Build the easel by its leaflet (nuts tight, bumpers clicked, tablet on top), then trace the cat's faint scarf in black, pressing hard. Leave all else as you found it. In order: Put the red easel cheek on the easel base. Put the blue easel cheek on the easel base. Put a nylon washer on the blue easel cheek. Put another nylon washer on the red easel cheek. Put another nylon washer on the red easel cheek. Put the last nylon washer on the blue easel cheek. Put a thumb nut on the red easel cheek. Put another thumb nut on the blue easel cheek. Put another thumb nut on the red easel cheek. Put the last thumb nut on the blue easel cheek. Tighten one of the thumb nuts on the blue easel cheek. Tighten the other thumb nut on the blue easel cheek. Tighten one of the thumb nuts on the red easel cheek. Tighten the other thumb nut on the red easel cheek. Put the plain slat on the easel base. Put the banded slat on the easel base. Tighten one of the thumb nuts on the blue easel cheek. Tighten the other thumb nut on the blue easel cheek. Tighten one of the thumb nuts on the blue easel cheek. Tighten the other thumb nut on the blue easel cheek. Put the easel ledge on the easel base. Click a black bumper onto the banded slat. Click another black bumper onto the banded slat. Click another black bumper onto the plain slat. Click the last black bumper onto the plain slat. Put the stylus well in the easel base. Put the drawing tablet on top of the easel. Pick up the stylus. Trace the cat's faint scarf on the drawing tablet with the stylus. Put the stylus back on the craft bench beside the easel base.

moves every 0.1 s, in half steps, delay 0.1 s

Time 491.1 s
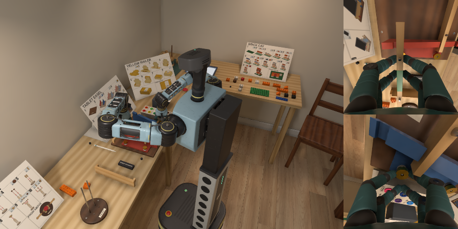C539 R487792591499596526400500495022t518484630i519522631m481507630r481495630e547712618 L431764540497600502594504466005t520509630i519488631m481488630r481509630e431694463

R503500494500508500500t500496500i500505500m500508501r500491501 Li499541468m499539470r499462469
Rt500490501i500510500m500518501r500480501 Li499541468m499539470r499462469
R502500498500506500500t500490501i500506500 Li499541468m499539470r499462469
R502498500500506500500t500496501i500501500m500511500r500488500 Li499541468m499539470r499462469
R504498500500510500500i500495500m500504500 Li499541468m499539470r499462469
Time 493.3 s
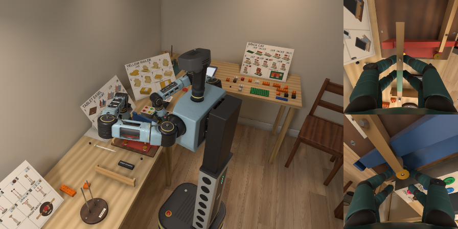C539 R490791589520597517434500575030t518478631i519524631m481523631r481478631e544717615 L431764540497600502594504466005t520509630i519488631m481488630r481509630e431694463

R498496504500496502500t500504500m500496500r500504500 Li499541468m499539470r499462469
Rt500504500i500501500m500496500r500504500 Li499541468m499539470r499462469
R500498500500496502500t501500500m500496500r500504500 Li499541468m499539470r499462469
Rm500496500r500504500 Li499541468m499539470r499462469
R502500500500496500500m500496501r500504501 Li499541468m499539470r499462469
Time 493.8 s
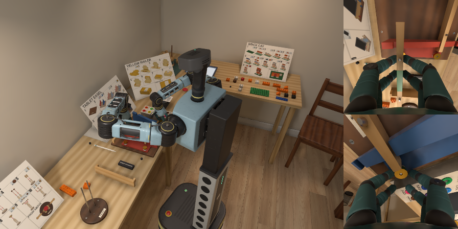C539 R490791590519597517432500573028t519480631i519524631m481517631r481483631e544717616 L431763540497600502594504466005t520509630i519488631m481488630r481509630e431694463

Rm500496501r500504501 Li499541468m499539470r499462469
Rm500496500r500505500 Li499541468m499539470r499462469
R500498498502498500500m500494500r500506500 Li499541468m499539470r499462469
R500498498502496500500m500494500r500506500 Li499541468m499539470r499462469
R500498500500488500500m500495500r500505500 Li499541468m499539470r499462469
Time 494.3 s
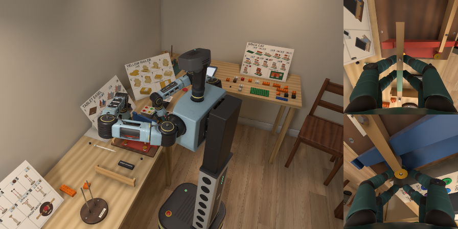C539 R490791590519597518431500572028t519480631i519524631m481510631r481490631e544717616 L431764540497600502594504466005t520509630i519488631m481488630r481509630e431694463

R500498502500474500500m500494500r500506500 Li499541468m499539470r499462469
R498500502500462500500t499503499i500494499m500495498r500505498 Li499541468m499539470r499462469
R498500502500454500500t499513495i500479493m500482490r500518490 Li499541468m499539470r499462469
R496500502500452500500t500523490i500465483m500469478r500531478 Li499541468m499539470r499462469
R496498502500452500500t500529484i500459474m500462467r500538467 Li499541468m499539470r499462469
